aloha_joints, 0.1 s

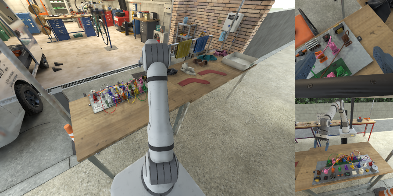R joints 28 37 76 -3 28 4, 732 -367 256, 54 -32 -78, -50 -87 1, 109. Torso joints 523. Base. Camera -7 105 708, 60 -39 -70, -54 -84 0
[0.493, 0.644, 1.327, -0.050, 0.494, 0.061, 0.99, 0.523, 0.000, 0.000, 0.000]

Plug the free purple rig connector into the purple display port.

done
